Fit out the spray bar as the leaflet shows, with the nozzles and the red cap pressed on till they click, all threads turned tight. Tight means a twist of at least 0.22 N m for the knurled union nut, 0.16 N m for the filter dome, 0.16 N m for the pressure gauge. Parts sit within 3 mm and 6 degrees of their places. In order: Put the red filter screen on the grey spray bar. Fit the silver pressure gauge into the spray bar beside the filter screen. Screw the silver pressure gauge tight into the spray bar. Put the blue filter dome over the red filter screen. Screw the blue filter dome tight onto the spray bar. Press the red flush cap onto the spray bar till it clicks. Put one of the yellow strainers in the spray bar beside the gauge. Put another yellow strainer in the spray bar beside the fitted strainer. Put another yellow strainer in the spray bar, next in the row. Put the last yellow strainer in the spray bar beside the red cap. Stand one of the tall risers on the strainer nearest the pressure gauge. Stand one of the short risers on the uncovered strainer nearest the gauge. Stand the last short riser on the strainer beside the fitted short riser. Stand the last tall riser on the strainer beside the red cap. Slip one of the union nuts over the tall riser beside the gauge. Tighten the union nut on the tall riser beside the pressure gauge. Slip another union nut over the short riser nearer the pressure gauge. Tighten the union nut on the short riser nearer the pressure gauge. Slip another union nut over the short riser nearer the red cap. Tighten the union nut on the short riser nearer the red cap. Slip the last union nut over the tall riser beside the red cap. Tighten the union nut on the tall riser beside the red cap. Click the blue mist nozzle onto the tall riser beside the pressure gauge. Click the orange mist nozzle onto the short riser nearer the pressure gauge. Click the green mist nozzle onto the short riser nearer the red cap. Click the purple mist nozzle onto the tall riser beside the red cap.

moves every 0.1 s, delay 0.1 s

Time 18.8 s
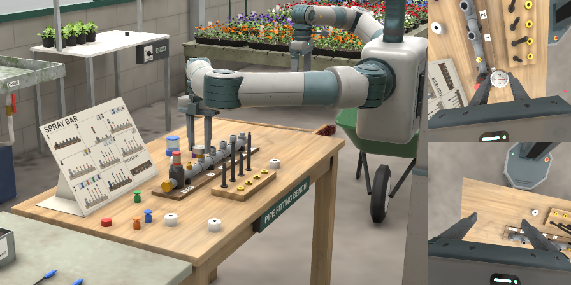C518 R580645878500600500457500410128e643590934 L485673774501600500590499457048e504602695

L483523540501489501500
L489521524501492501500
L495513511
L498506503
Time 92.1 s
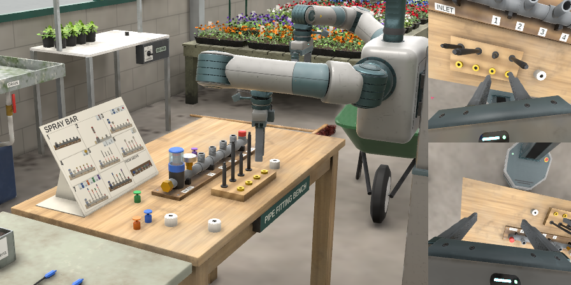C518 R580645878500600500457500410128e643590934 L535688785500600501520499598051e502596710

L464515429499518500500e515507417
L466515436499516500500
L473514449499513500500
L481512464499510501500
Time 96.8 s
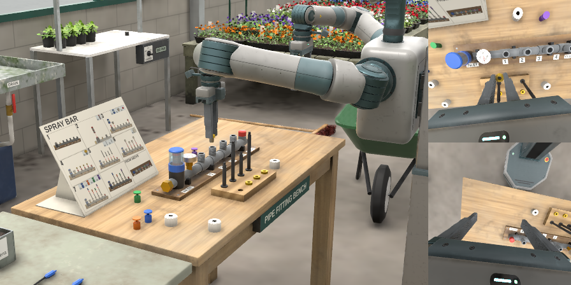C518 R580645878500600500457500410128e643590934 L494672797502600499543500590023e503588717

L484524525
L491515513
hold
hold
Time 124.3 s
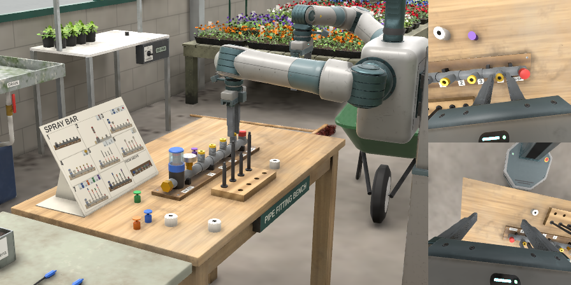C518 R580645878500600500457500410128e643589934 L517686858500600500543500590036e516600775

L495477473500502501503e489481476
L490481452500503500500e480483457
L486487435500504500500e475484440
L483495421500504499500
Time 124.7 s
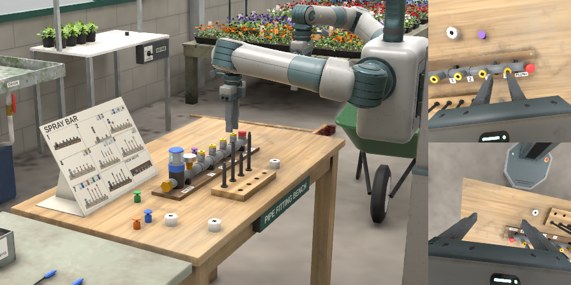C518 R580645878500600500457500410128e643590934 L514680846499600500545500589039e510593763

L482501416500504500500
L482506413500504499500e479500420
L483510413499504499500e484503419
L484513413499504499500e489505419
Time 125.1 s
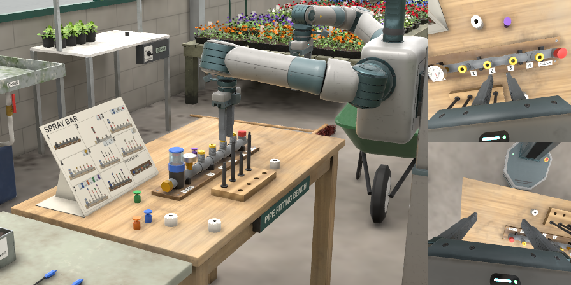C518 R580645878500600500457500410128e643590934 L508681819500600501549499587039e503592736

L487516415499504500500e494507422
L491519421499504500500e498509429
L496521431e501511439
L501521449499503499500e502511456
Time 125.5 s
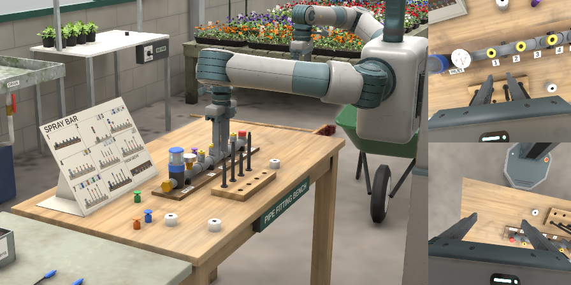C518 R580645878500600500457500410128e643590934 L504687793499600500553500585039e502594712

L505518467
L505512483
hold
L502502497500500500500
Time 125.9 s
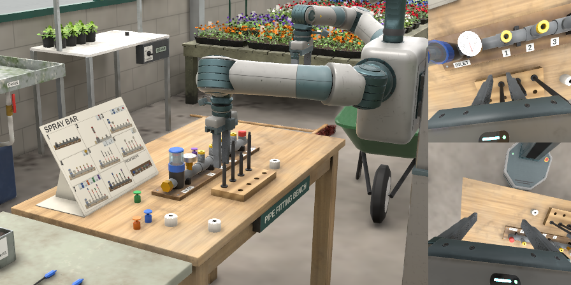C518 R580645878500600500457500410128e643590934 L506692785500600500554500584039e502597705

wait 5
L501499500
hold
hold
L501499500
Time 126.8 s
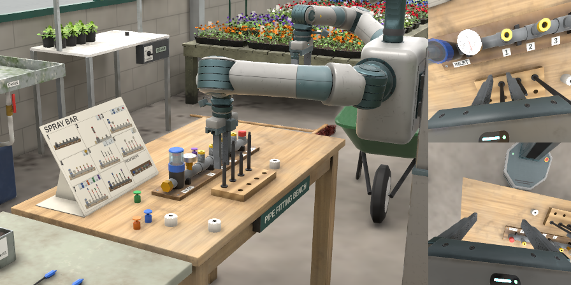C518 R580645878500600500457500410128e643590934 L506692785500600500554500584039e502597705

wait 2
L505501497
L509503493
L518506488
L524507484
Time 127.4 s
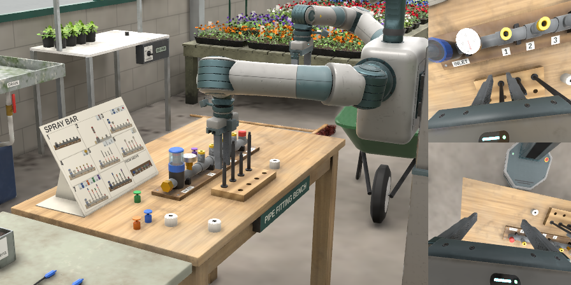C518 R580645878500600500457500410128e643590934 L507693784500600500554500584039e503597704

L524506484
L519504486
L512502492
L506500496500500500461
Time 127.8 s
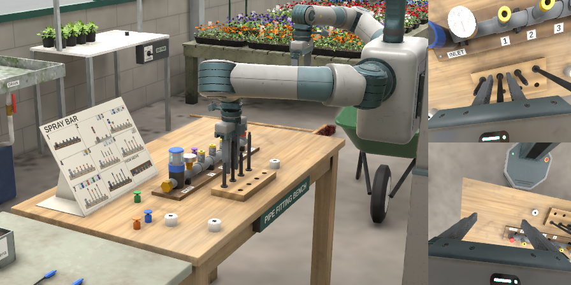C518 R580645878500600500457500410128e643590934 L514695780500600500554500584039e503599700

hold
L501499499
hold
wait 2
L501492499
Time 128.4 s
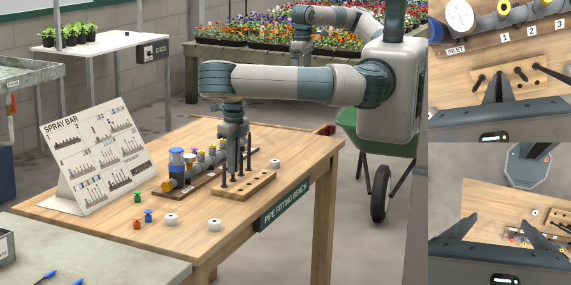C518 R580645878500600500457500410128e643590934 L515695779500600500554500584012e503599700

L501483499
L499467501
L496455504e503474500
L484448515e503468511
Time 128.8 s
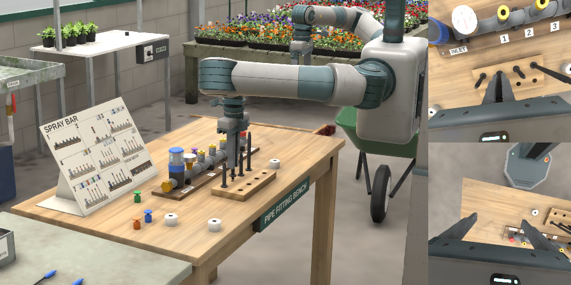C518 R580645878500600500457500410128e643590934 L515687780500600500554500584012e504594699

L472448528
L458457542
L450466552
L448478553
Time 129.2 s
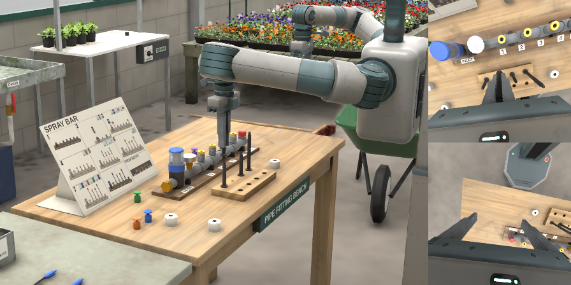C518 R580645878500600500457500410128e643590934 L503672791501600500554500584012e504586708

L452487549e497501551
L464497536e498505540
L476504523e499505528
L488506511e499506515
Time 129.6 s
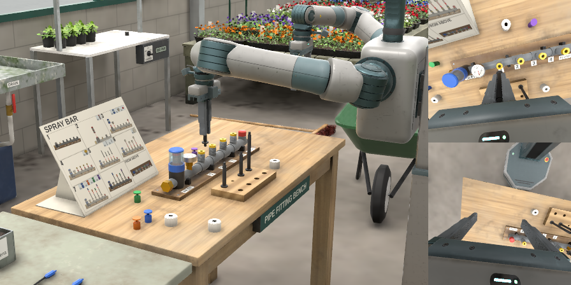C518 R580645878500600500457500410128e643590934 L490670805501600500554500584012e503587722

hold
hold
hold
L500500499
hold
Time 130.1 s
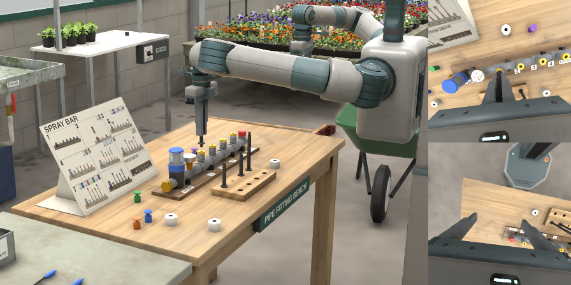C518 R580645878500600500457500410128e643589934 L488671806500600500554500584012e503587723

L500501499
L500504498
L500508498
L500512498
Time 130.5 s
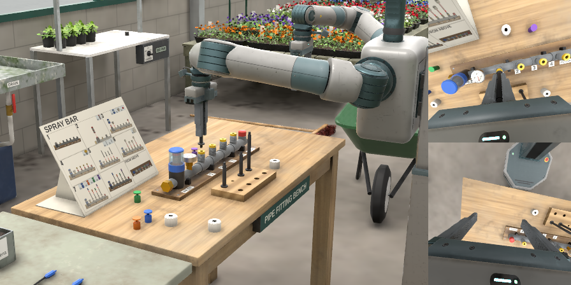C518 R580645878500600500457500410128e643589934 L488672806500600500554500584012e502588723

L501514499
L501515499
L501512499
L501508499
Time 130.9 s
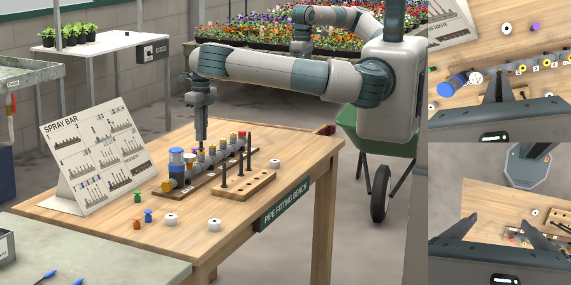C518 R580645878500600500457500410128e643589934 L488678806500600500554500584012e502591723

hold
hold
L500501499500500500527
hold
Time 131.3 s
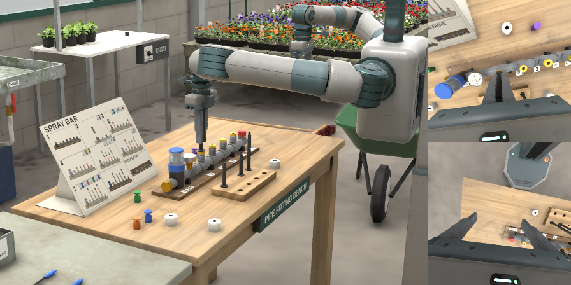C518 R580645878500600500457500410128e643589934 L488678806500600500554500584033e502592724

hold
hold
L502498498
L507498494
L513499489
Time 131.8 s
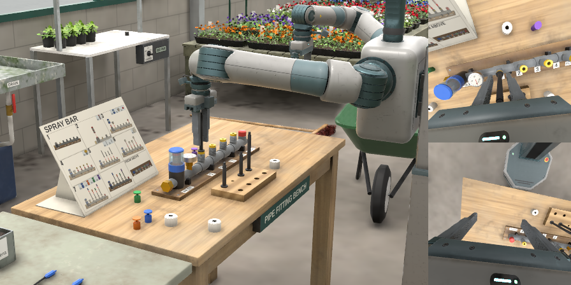C518 R580645878500600500457500410128e643589934 L488678806500600500554500584039e502592723

L519503479e500499483
L523507467e501498470
L520515450
L515521436
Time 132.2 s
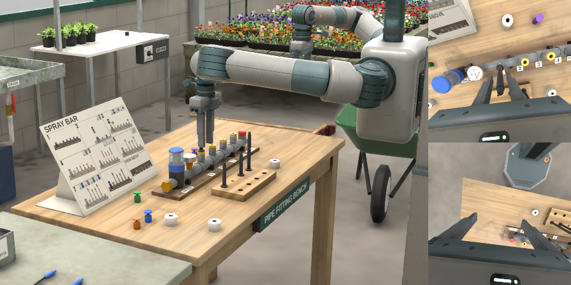C518 R580645878500600500457500410128e643590934 L494680799499600500554500584039e502591714

L510526430
L508527435
L508524451e507511458
L508519468e505508474
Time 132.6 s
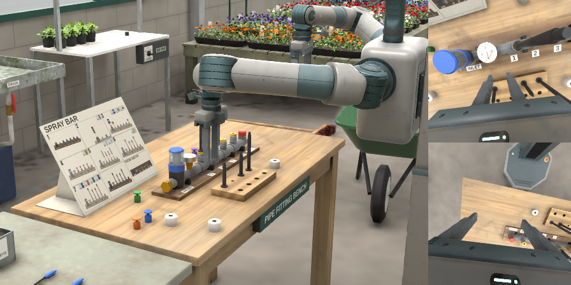C518 R580645878500600500457500410128e643590934 L497688778500600501554500584039e505596695

L506511484
hold
hold
hold
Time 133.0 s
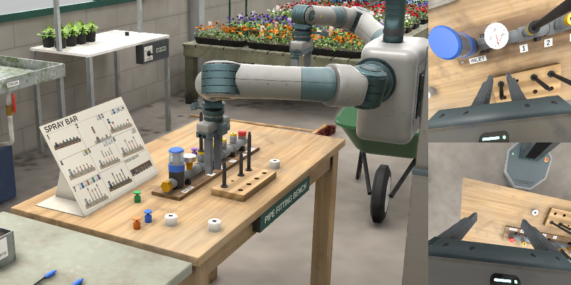C518 R580645878500600500457500410128e643590934 L499692772500600500554500584039e505597692

hold
L504501497
L509504493
L517507488
L523508484
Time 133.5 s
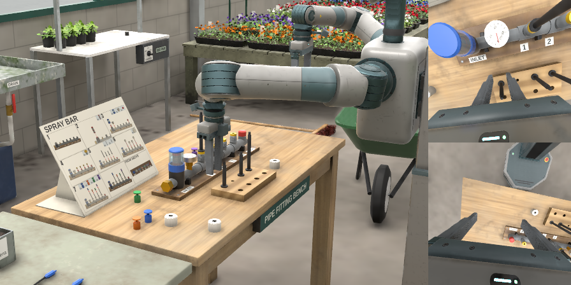C518 R580645878500600500457500410128e643590934 L500693771500600500554500584039e506598690

L523506484
L519504486
L513501492
L507500496500500500462
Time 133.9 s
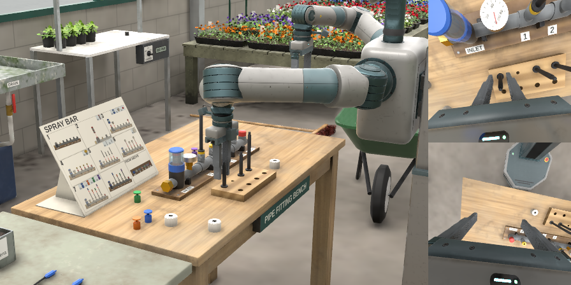C518 R580645878500600500457500410128e643590934 L507695766500600500554500584039e507599686

hold
L501500499
hold
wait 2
L501494499
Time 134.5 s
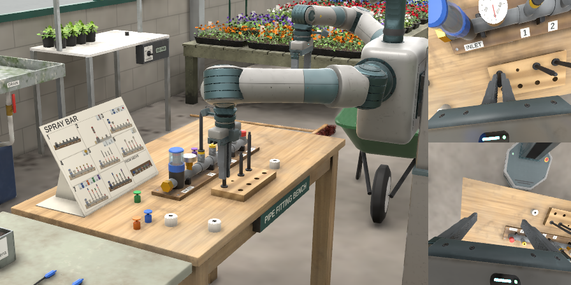C518 R580645878500600500457500410128e643590934 L508695766500600500554500584011e507599686

L501486499
L500475501
L500466504e501482504
L498462518e498476515
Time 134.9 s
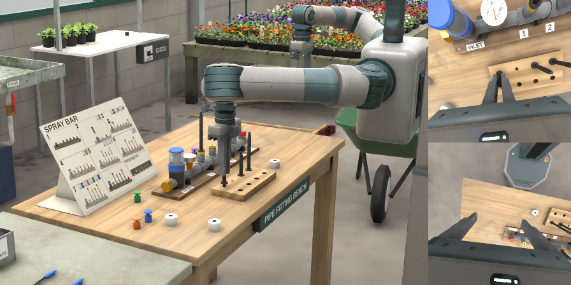C518 R580645878500600500457500410128e643590934 L508689766500600500554500584011e508596685

L495462533
L492465551
L490467565
L489471573
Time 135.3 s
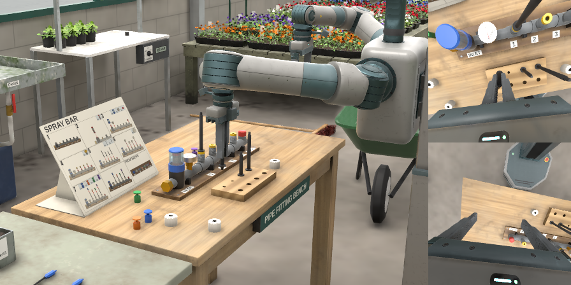C518 R580645878500600500457500410128e643590934 L505678780500600500554500584011e505589698

L489474577e493488575
L488477578e497490577
L488481577e501493577
L489488571
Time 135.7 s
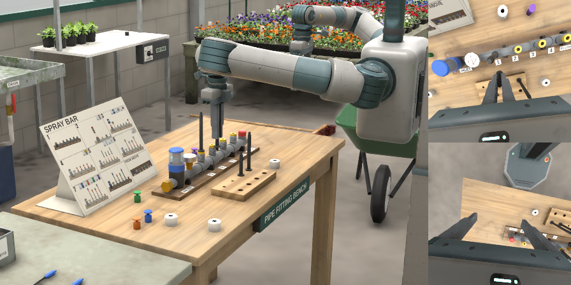C518 R580645878500600500457500410128e643590934 L501670805500600499554500584011e503585722

L491495561
L493503544
L496508526
L498508511
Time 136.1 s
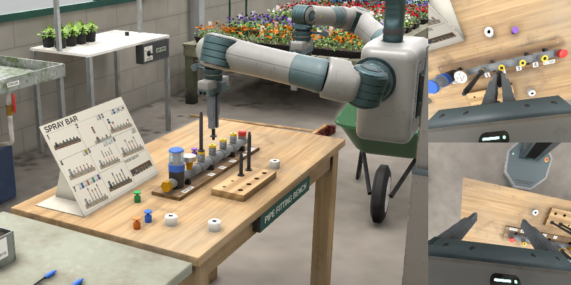C518 R580645878500600500457500410128e643590934 L498670822500600499554500584011e504587738

hold
hold
L500500499
hold
hold
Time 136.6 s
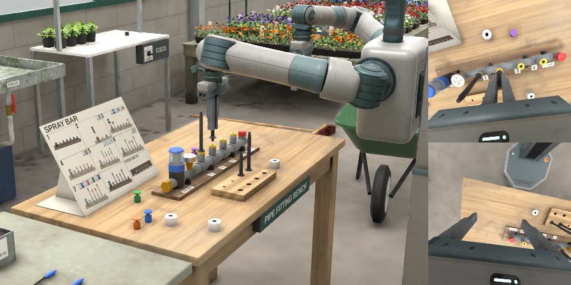C518 R580645878500600500457500410128e643590934 L498671823500600500554500584011e504588740

hold
hold
L500499498
hold
L500499498
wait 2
L501502498
L501505498
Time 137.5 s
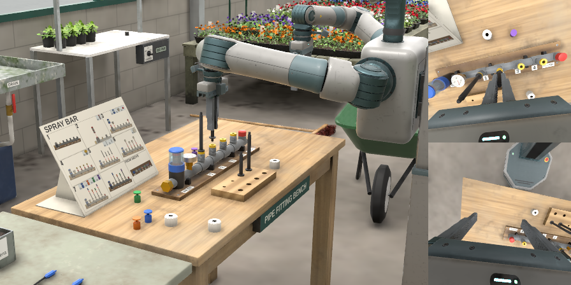C518 R580645878500600500457500410128e643590934 L497671823500600500554500584011e504588739

L501510498
L500513498
L500515498e499508504
L501514499
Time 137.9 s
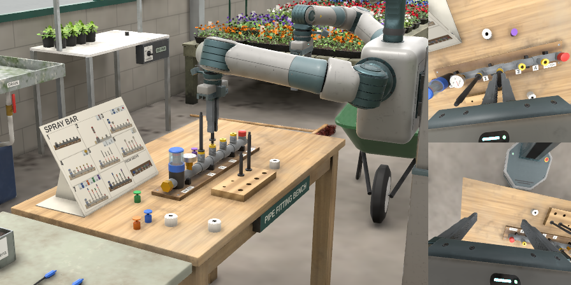C518 R580645878500600500457500410128e643590934 L497675823500600500554500584011e504590739

L501510499
hold
hold
hold
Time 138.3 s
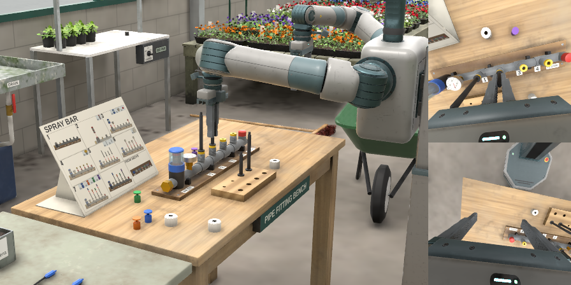C518 R580645878500600500457500410128e643589934 L497678823500600500554500584011e504591740

L500500499500500500527
hold
hold
hold
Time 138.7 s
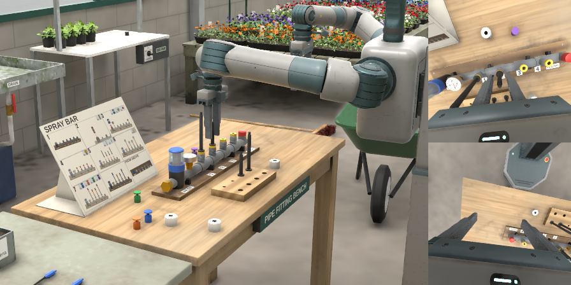C518 R580645878500600500457500410128e643590934 L497678823500600500554500584038e504591740

L504499497
L509499493
L515501488
L520503482
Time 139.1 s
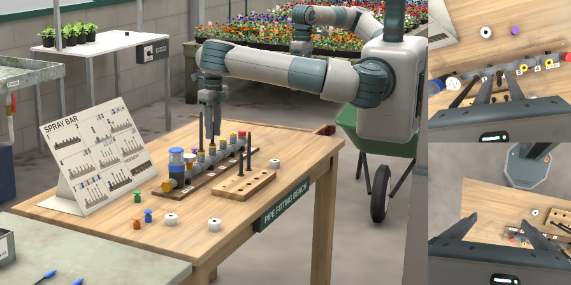C518 R580645878500600500457500410128e643589934 L499678822500600500554500584038e503591739

L524510472
L526518459e495505467
L524525449e495507460
L522528447
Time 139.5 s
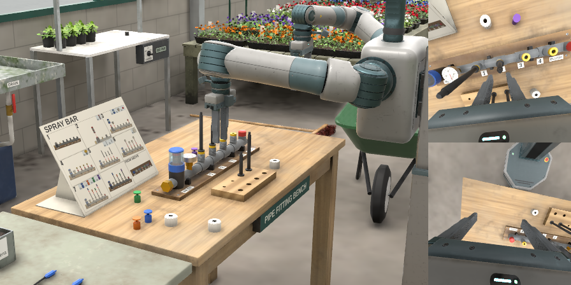C518 R580645878500600500457500410128e643590934 L506682813499600500554500584038e502592729

L519526454
L515522468
L510515480
hold
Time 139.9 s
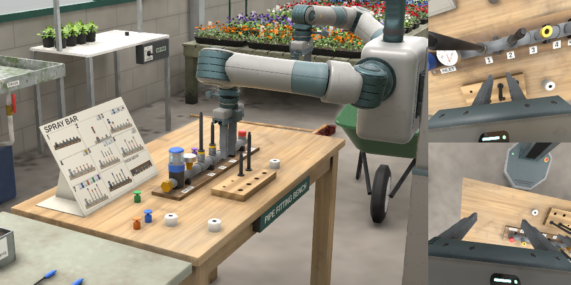C518 R580645878500600500457500410128e643590934 L512690799499600500554500584038e501595719

L503503496
hold
hold
hold
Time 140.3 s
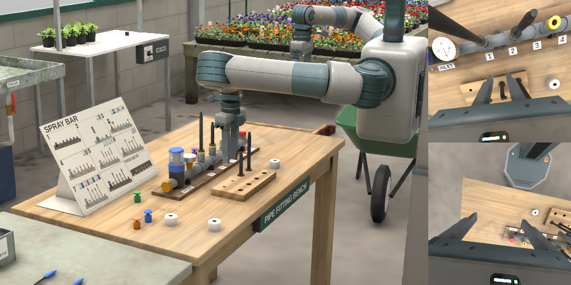C518 R580645878500600500457500410128e643590934 L513692798500600500554500584038e501596719

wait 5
L505502497
L509504495
L518507489
L524507484
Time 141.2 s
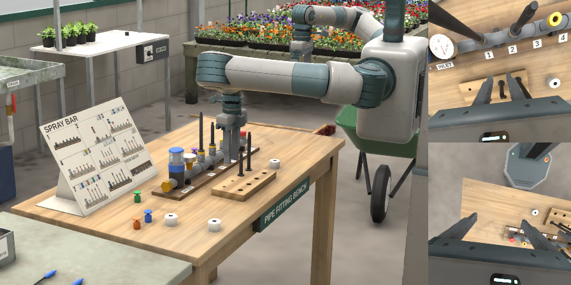C518 R580645878500600500457500410128e643590934 L516694796500600500554500584038e501596718

L524506484
L519504486e500501495
L511502491
L506500495500500499462
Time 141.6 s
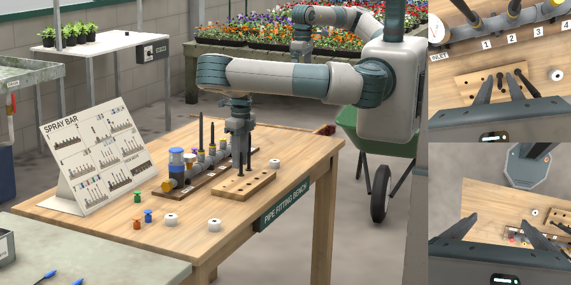C518 R580645878500600500457500410128e643590934 L522695793499600500554500584038e501597716

hold
hold
hold
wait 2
L500492499
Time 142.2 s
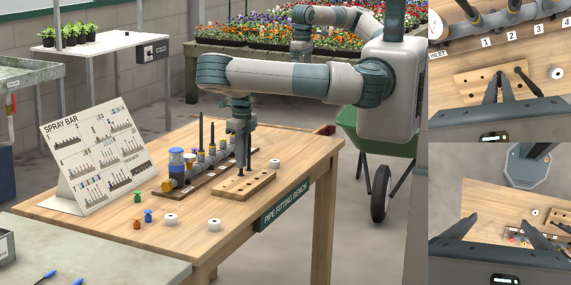C518 R580645878500600500457500410128e643590934 L522695792500600500554500584011e501597716

L500484500
L500473501
L499466506
L495462521
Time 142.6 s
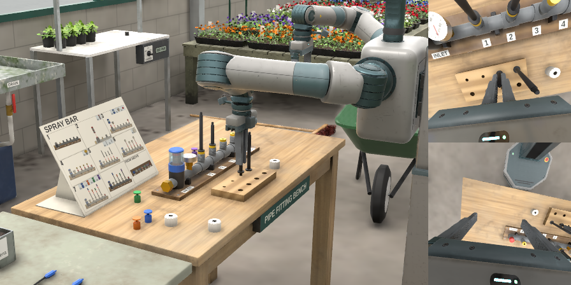C518 R580645878500600500457500410128e643590934 L522690793500600500554500584011e502593715

L489461539e504478534
L483463556
L479466569
L478469576
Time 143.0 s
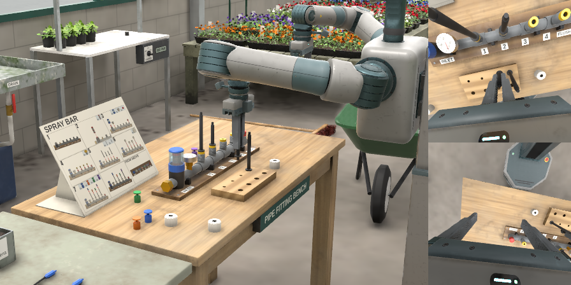C518 R580645878500600500457500410128e643590934 L518678806501600500554500584011e503586728

L478473578e512496570
L479480574e515498568
L481488565e515505561
L486498548e512509546
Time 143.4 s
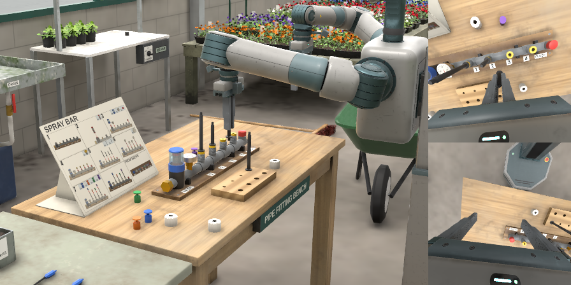C518 R580645878500600500457500410128e643590934 L510670830501600499554500584011e507585750

L491505530
L495507514
L498504504
hold
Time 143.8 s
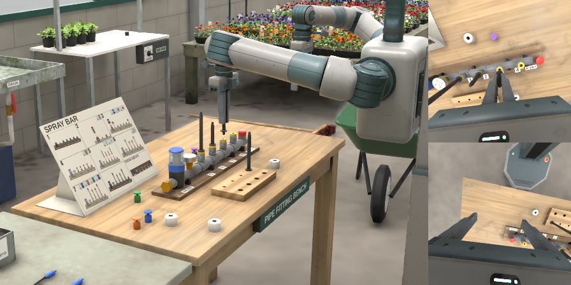C518 R580645878500600500457500410128e643589934 L507671841501600500554500584011e509588757

hold
hold
L501503499
L501507499
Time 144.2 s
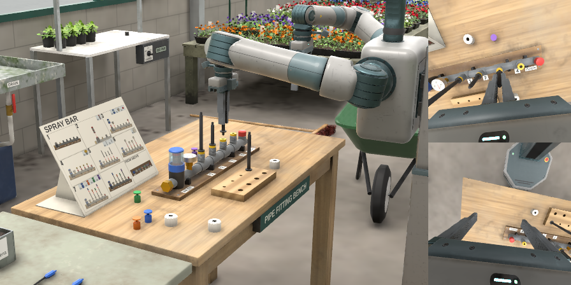C518 R580645878500600500457500410128e643589934 L507671841500600500554500584011e509588757

L501511498
L501513498
L501515498
L500514499
